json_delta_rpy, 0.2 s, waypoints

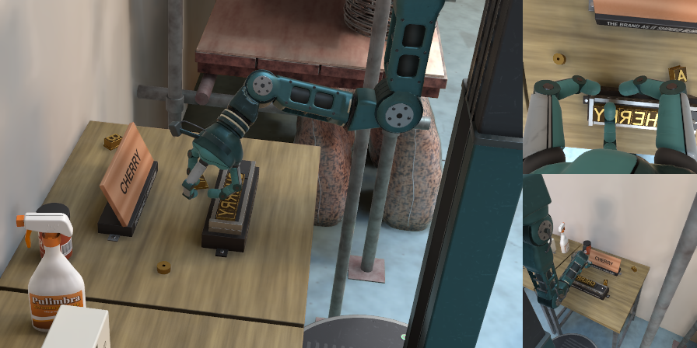R 434 94 846, 32 5 -94, -39 -90 -18, 32, tips 0 -24 137, 20 12 136, -21 12 136. Camera 227 1406 1791, 5 -83 -56, -99 -11 6

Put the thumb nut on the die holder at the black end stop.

{"arm": {"position": {"x": 17.2, "y": 52.4, "z": -6.4}, "rotation": {"roll": -0.6, "pitch": 2.3, "yaw": 9.7}, "grip": 0.22, "thumb": {"thumb_x": 0.0, "thumb_y": 0.2, "thumb_z": 0.1}, "index": {"index_x": 0.3, "index_y": 0.3, "index_z": 0.2}, "middle": {"middle_x": -0.6, "middle_y": -0.1, "middle_z": 0.2}}}
